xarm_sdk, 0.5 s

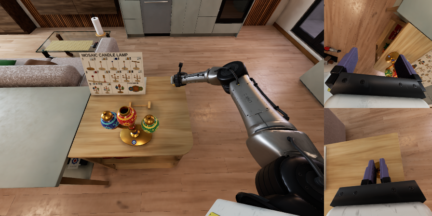R 650 -579 85, 55 -44 -70, -63 -78 0, 13. L 420 310 445, 0 0 -100, 93 -36 0, 94. Base. Camera 212 -46 753, 40 -36 -84, -66 -75 0
right.set_servo_cartesian([650.4, -578.5, 85.1, -179.9, -45.2, -38.8])
right.set_gripper_position(114)
left.set_servo_cartesian([420.2, 310.3, 444.7, 179.9, 0.0, 68.8])
left.set_gripper_position(850)
base.move(0.0, 0.0, 0.0)

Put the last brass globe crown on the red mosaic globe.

right.set_servo_cartesian([620.1, -489.3, 155.3, -179.9, -44.9, -20.6])
right.set_gripper_position(0)
base.move(0.1, 0.1, 0.0)
